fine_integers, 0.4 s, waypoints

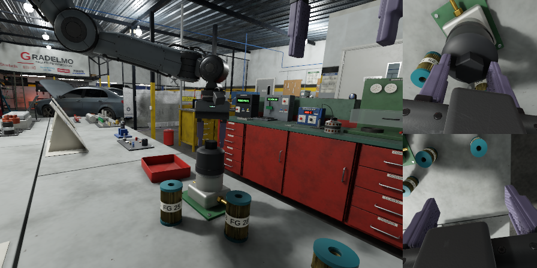R 471 -316 401, 0 0 -100, 0 -100 0, 94. L 526 7 190, 1 1 -100, 77 -63 0, 53. Base. Camera 164 -444 323, 58 80 -18, 81 -58 3
47099,-31567,40071,31413,-12,-8,9400,52636,710,19010,-28343,-13430,-125,5282,0,0,0

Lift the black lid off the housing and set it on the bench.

47105,-31572,40080,31412,-13,-10,9400,52592,753,19040,-30445,-7798,58,1282,2,19,1
